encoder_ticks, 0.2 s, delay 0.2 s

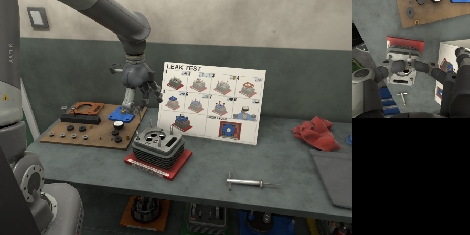R joints 11 16 -25 108 -10 67 -26, 471 -267 182, 1 0 -100, 85 -53 1, 17, tips 0 -24 158, 30 101 174, 0 17 160, -30 101 173. Torso joints 709. Base. Camera -328 -270 622, 85 -14 -52, -16 -99 0
2176,2231,1759,3279,1938,2811,1747,17,0,-24,158,30,101,174,0,17,160,-30,101,173,709,0,0,2048

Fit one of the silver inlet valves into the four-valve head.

2230,2227,1738,3295,1941,2801,1674,3,0,-22,157,30,101,174,0,12,158,-30,101,173,709,0,0,2048
